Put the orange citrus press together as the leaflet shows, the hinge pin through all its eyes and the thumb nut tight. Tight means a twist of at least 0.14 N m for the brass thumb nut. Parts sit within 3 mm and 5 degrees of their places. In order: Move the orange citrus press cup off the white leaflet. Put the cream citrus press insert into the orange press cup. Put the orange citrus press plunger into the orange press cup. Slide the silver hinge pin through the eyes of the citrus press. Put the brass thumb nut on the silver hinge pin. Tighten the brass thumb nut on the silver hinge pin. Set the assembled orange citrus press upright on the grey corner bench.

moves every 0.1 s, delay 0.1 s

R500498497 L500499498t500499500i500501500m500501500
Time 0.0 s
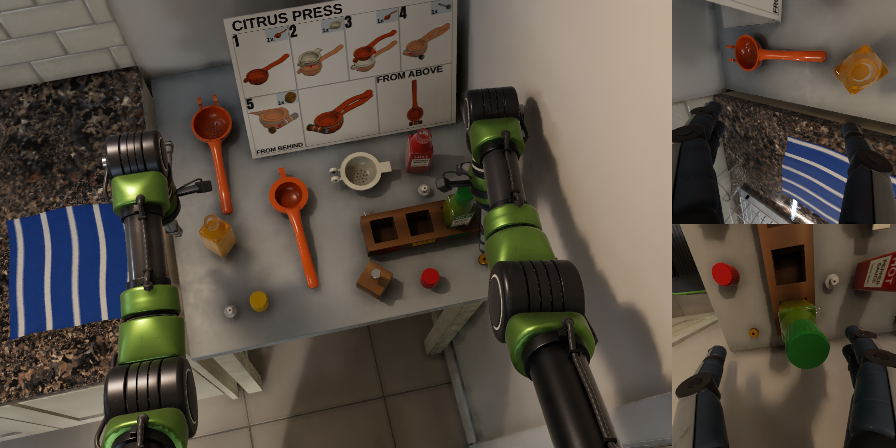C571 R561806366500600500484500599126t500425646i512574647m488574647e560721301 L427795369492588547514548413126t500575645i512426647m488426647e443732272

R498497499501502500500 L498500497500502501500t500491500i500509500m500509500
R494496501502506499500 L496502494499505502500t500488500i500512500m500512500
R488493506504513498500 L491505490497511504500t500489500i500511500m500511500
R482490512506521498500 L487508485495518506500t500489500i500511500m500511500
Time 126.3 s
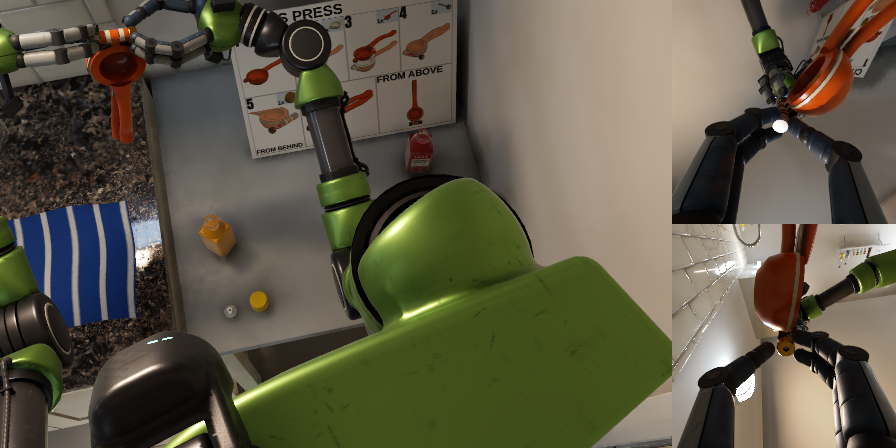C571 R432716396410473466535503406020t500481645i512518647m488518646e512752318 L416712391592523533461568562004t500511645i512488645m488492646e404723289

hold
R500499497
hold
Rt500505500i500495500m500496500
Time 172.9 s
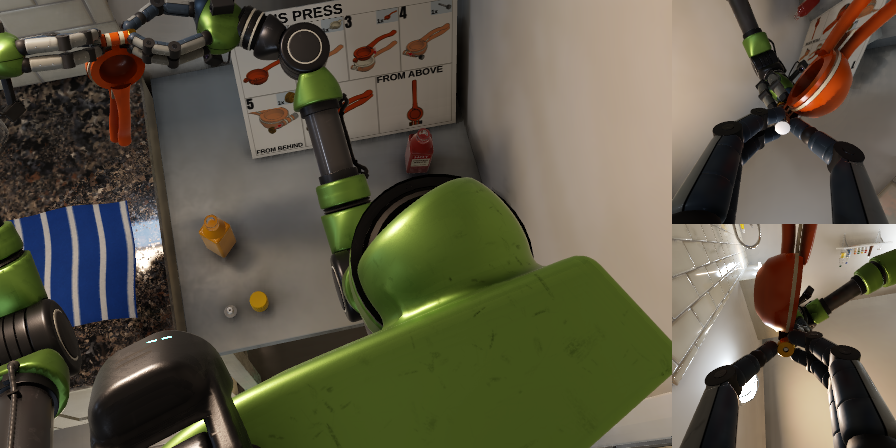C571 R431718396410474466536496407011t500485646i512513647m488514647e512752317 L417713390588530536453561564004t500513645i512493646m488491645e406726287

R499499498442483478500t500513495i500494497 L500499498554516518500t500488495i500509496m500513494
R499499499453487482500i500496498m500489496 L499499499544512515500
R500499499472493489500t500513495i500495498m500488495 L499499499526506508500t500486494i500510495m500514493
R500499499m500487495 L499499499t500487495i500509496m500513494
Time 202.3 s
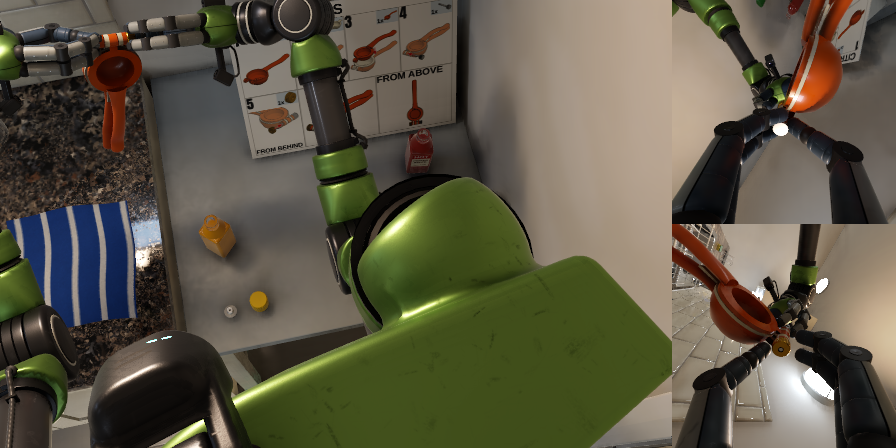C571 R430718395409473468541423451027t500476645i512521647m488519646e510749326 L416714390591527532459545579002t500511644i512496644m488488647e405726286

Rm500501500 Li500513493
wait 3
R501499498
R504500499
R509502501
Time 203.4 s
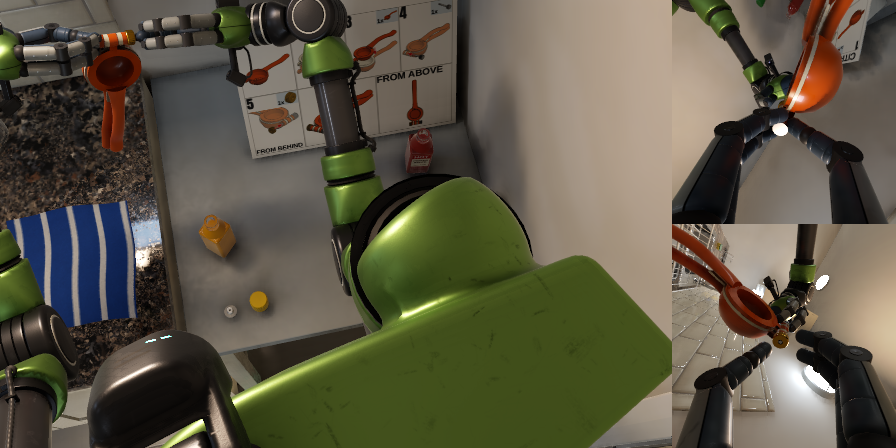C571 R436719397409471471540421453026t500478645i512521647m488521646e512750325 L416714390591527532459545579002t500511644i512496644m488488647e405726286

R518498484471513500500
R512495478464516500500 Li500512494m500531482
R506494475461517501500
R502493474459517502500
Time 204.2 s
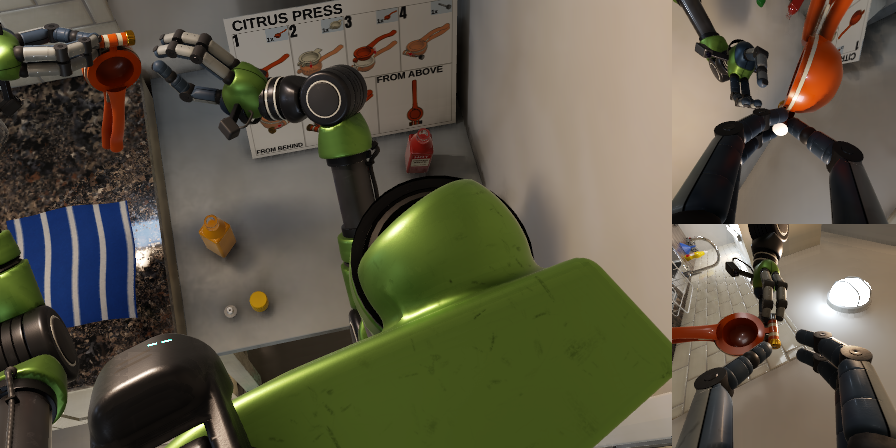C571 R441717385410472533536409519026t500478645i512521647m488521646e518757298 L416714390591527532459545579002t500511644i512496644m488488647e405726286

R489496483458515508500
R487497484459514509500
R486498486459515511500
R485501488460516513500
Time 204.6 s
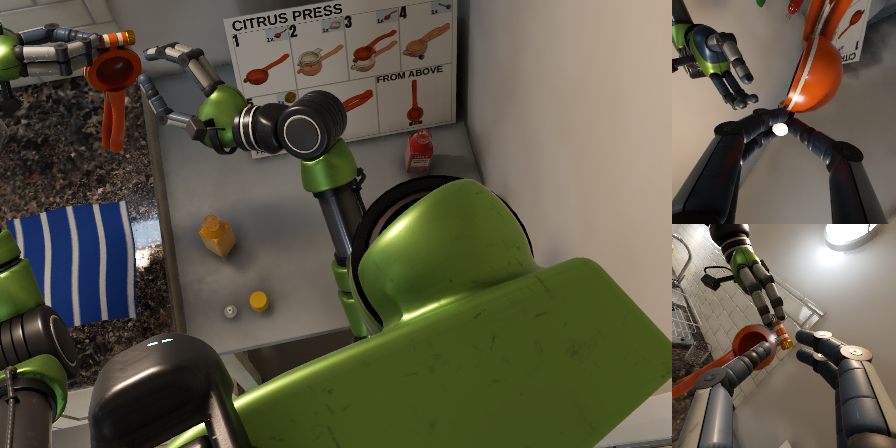C571 R438716381419485557548428550026t500478645i512521647m488521646e520757290 L416714390591527532459545579002t500511644i512496644m488488647e405726286

R484504489461517515500 Lt500475486m500532481
R484506490463518517500
R484509491465520518500
R485511493466521520500
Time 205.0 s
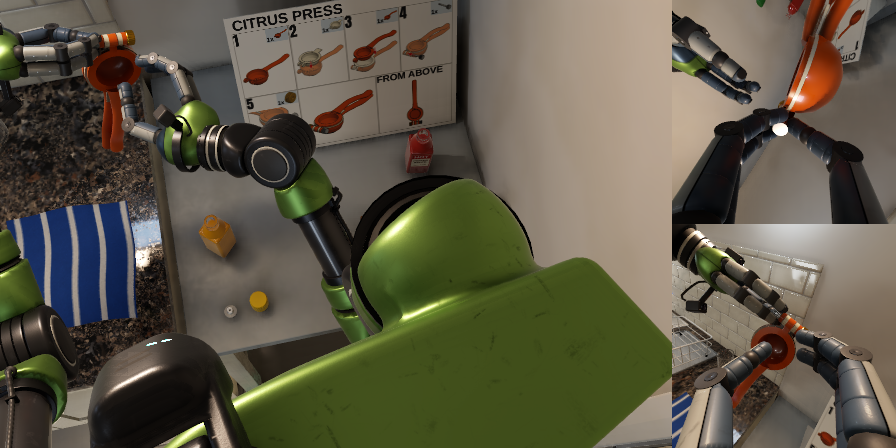C571 R433717378434505575569466564026t500478645i512521647m488521646e522757288 L416714390591527532459545579002t500511644i512496644m488488647e405726286

R486512494468521521500
R488512496471520520500
R490511497477517518500 Li500511495m500532480
R492508498483512514500
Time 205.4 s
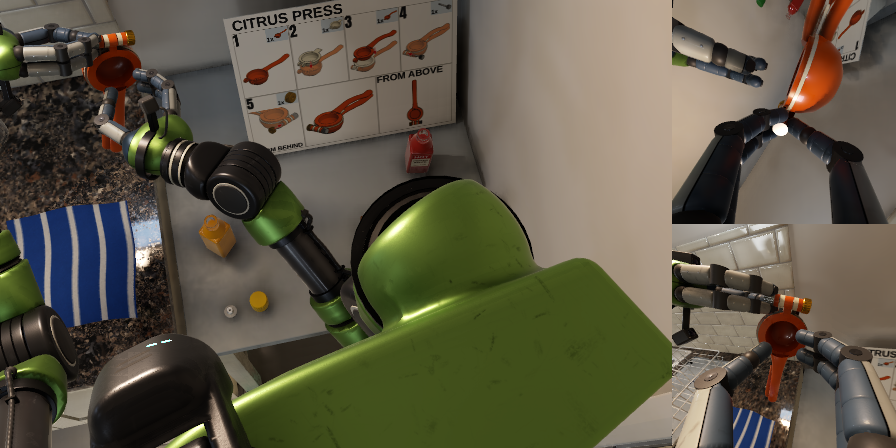C571 R428723377453525585588511546026t500478645i512521647m488521646e523757287 L416714390591527532459545579002t500511644i512496644m488488647e405726286

R495505498490508509500
hold
hold
hold
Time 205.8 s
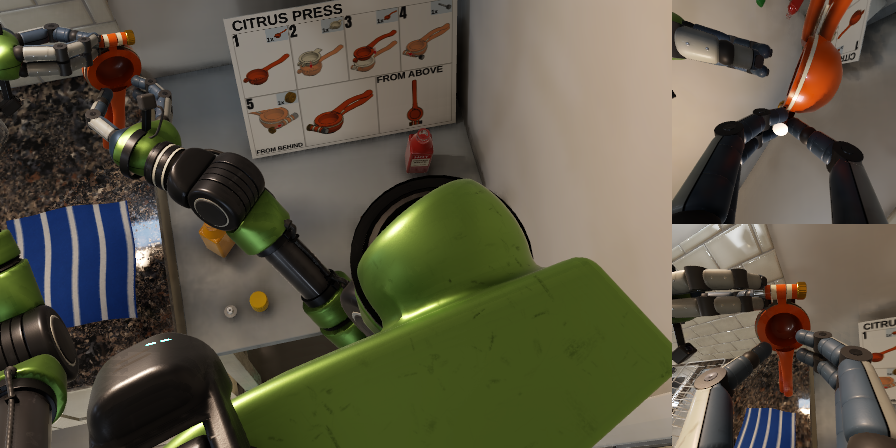C571 R426725377458531585590526535026t500478645i512521647m488521646e523757288 L416714390591527532459545579002t500511644i512496645m488488647e405726286

hold
hold
hold
R501500499
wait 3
R500499499t500495500i500504500m500505500
R499499500t500487500i500513500m500513500
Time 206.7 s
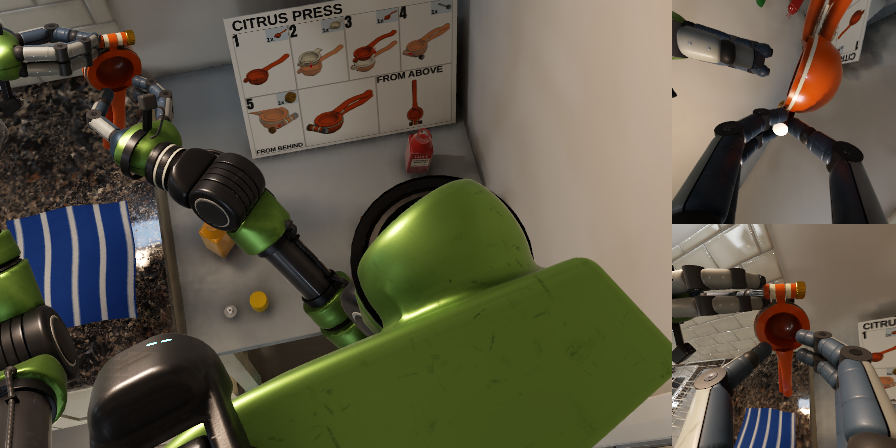C571 R426725377458531585590526535026t500478645i512521647m488521646e523757288 L416714390591527532459545579002t500511644i512496645m488488647e405726286

R499500501499500501500t500479500i500521500m500521500
R499501502t500475500i500526500m500526500 Li500510495m500533479
R498502503t500476500i500525499m500525500
R498502503i500517499
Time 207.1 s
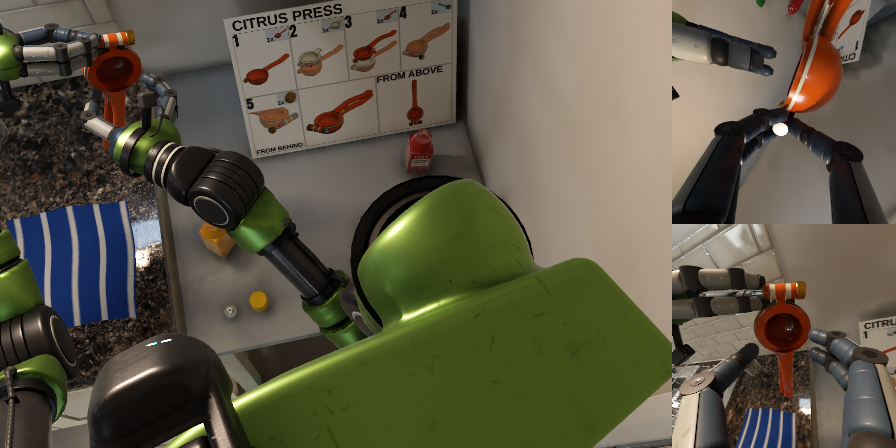C571 R426725378458531585590527535063t500459646i512539647m488539647e522757288 L416714390591527532459545579002t500511644i512496645m488488647e405726286

R498502503
R498502502499500501500
R498501502
R498501503
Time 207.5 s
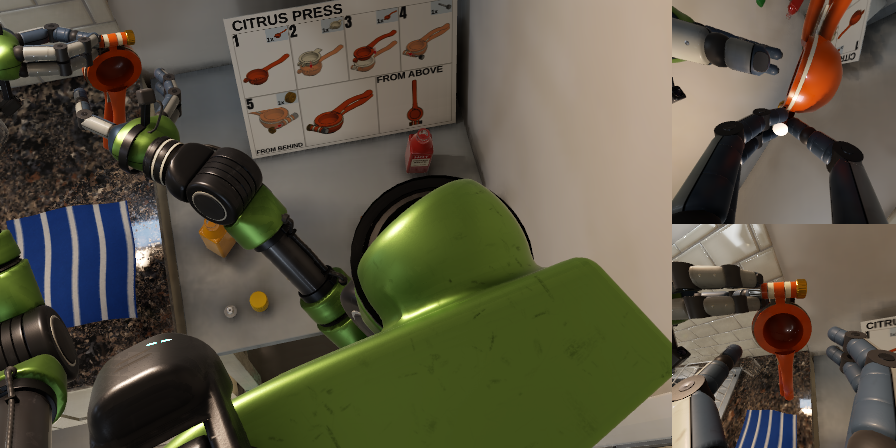C571 R425726379458531585590527535095t500444646i512555646m488555647e521757289 L416714390591527532459545579002t500511644i512496645m488488647e405726286

R497502505
R496503507
R494504511
R493505513
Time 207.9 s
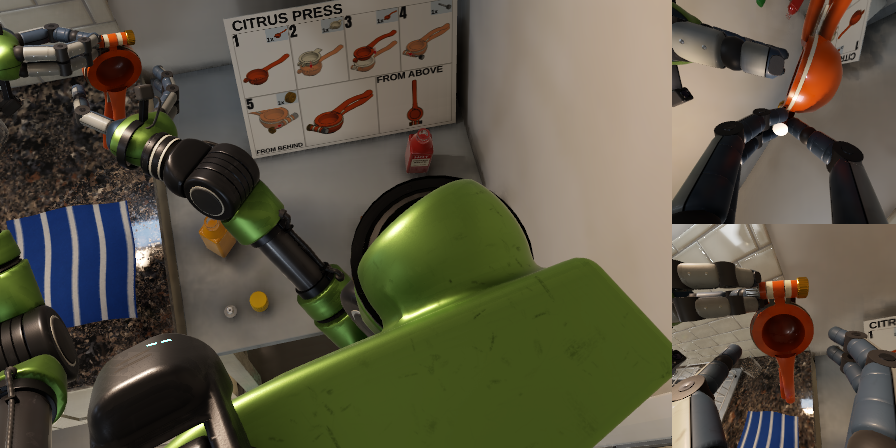C571 R424727381458532585590528534095t500443645i512556646m488556647e520757290 L416714390591527532459545579002t500511644i512496645m488488647e405726286

R493505514
R493504513
R495503510 Lt500475487i500509496m500533478
R497502506
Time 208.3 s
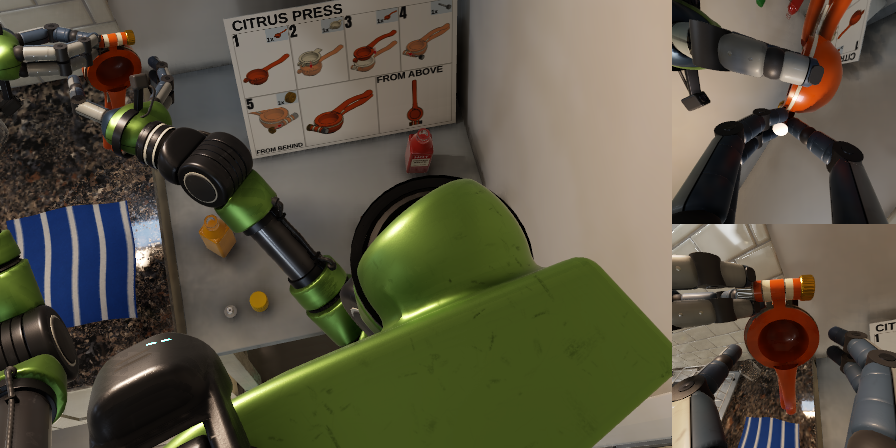C571 R421729387458532585590528535095t500443645i512556646m488556647e517757293 L416714390591527532459545579002t500511644i512496645m488488647e405726286

hold
R500500500
R500499499
hold
hold
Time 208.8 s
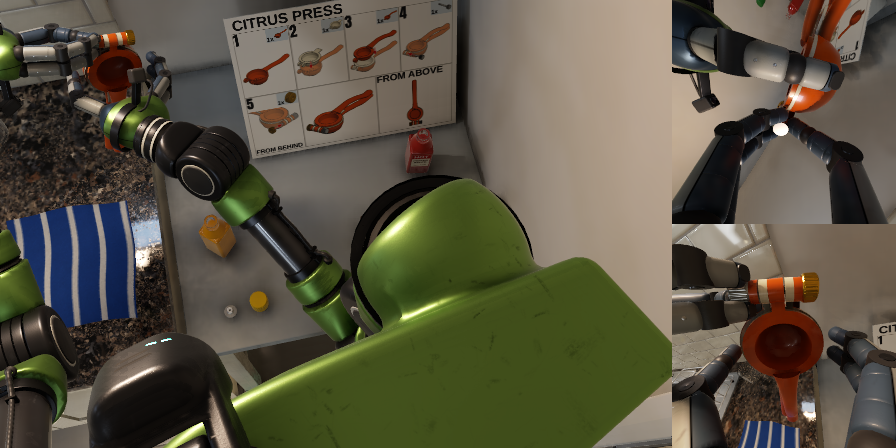C571 R420730389458532585590528534095t500443645i512556646m488556647e516757294 L416714390591527532459545579002t500511644i512496645m488488646e405726286

R501499498504501502500
R501498498508501504500
R501498497507500504500
hold
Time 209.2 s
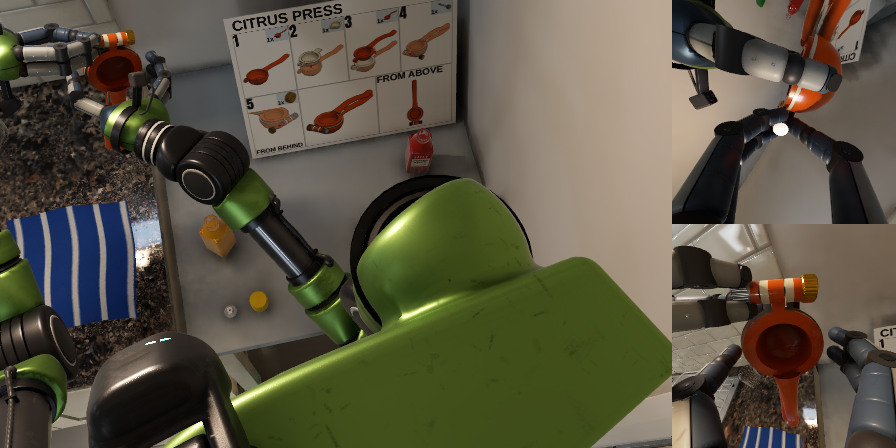C571 R420730389457526587589528535095t500443645i512556646m488556647e517757293 L416714390591527532459545579002t500511644i512496645m488488646e405726286

hold
hold
R501499500501500500500t500504500i500495500m500496500
Rt500512500i500487500m500488500
Rt500512500m500488500
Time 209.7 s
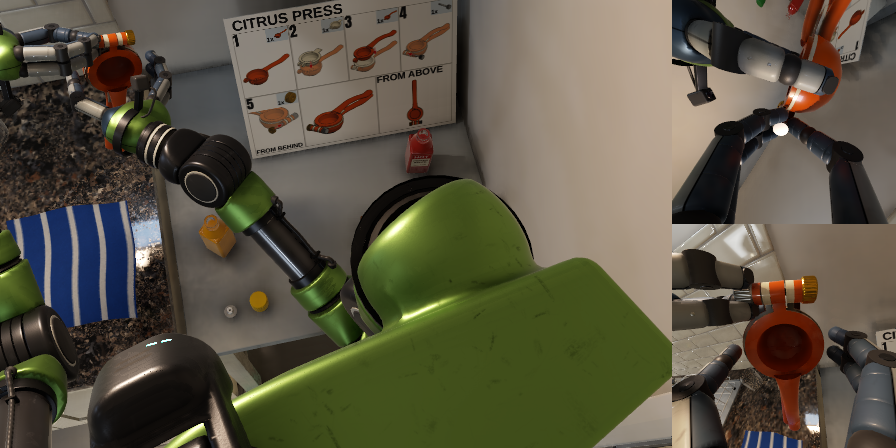C571 R420729388457524587589529536094t500444645i512555646m488555647e518757292 L416714390591527532459545579002t500511644i512496645m488488646e405726286

Rt500512500i500487500m500488500
Rt500499500i500488500m500488500
Ri500500501m500488500
Rt500507500i500496500m500497500
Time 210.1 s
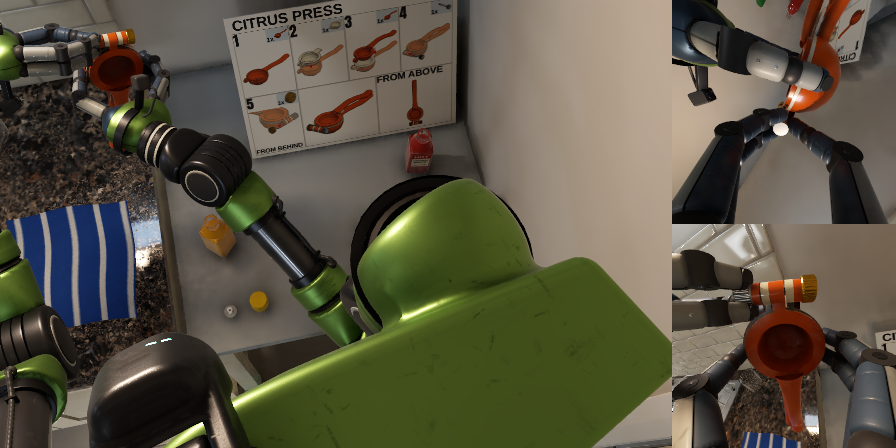C571 R420729389457523587589529536073t500453646i512544646m488542647e518757292 L416714390591527532459545579002t500511644i512496645m488488646e405726286

Rt500523498i500490499m500492499
Rt500535493i500478496m500484497 Li500508497m500534477
Rt500535492i500475496m500478496
Ri500472495m500475495
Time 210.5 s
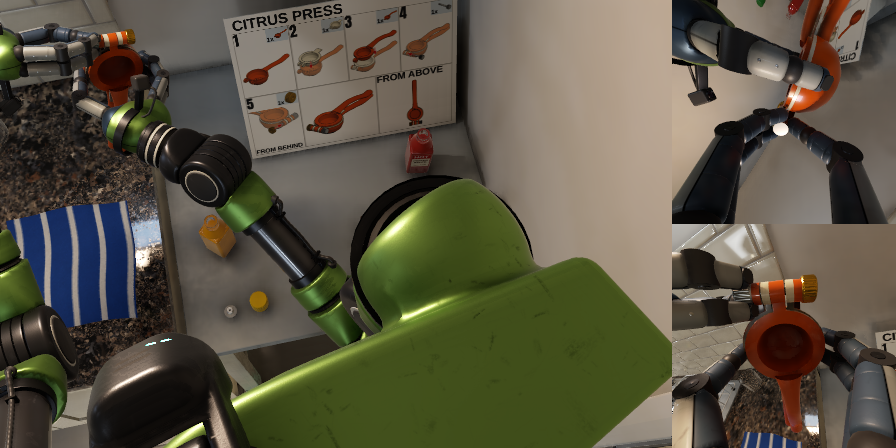C571 R420729389457523587589528537070t500455645i512544647m488541647e518757292 L416714390591527532459545579002t500511644i512496645m488488646e405726286

hold
Lt500487494i500504498m500519490
Lt500499500i500501500m500501500
Lt500502500i500498500m500499500
Lt500503500i500497500m500498500
Lt500503500i500496500m500498500
Lt500508500i500486500m500493499
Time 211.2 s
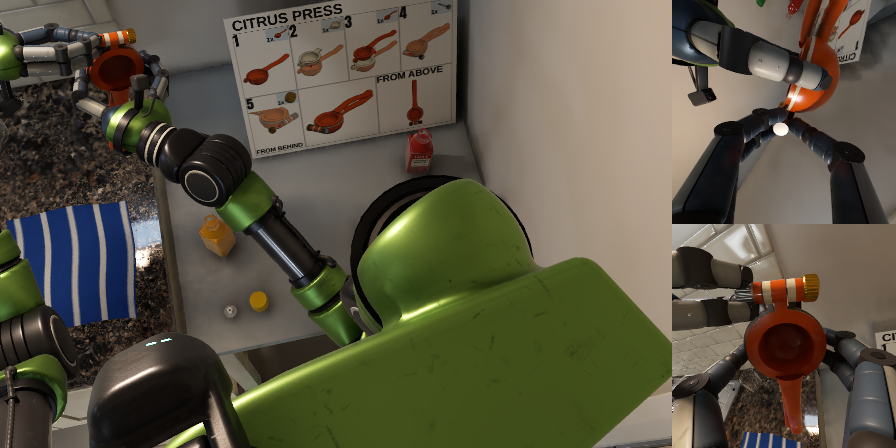C571 R420729389457523587589528536069t500456645i512544647m488541647e518757292 L416714390591527532459545579007t500514644i512494645m488485647e405726286

Lt500513501i500479501m500488499
Lt500509501i500477501m500490500
Li500488501m500495500
Lt500501500i500498500
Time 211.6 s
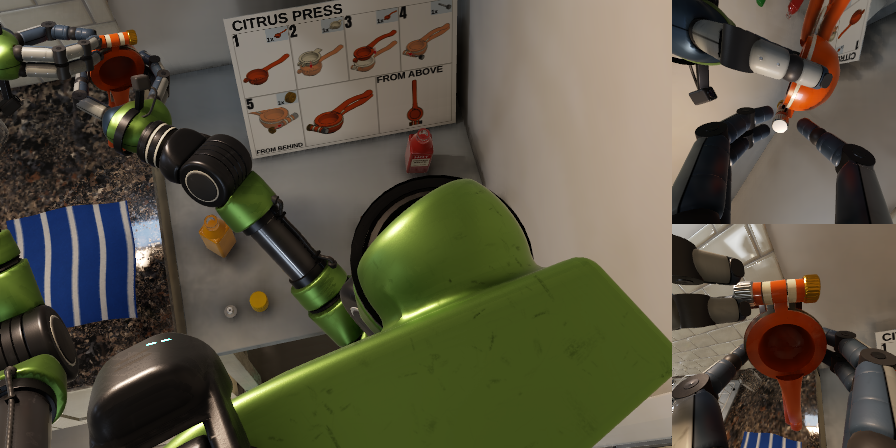C571 R420730389457523587589528536069t500456645i512544647m488541647e518757292 L416714390591527532459545579031t500525645i512477646m488476646e404726286

Lt500501500i500503500
hold
hold
L500499498
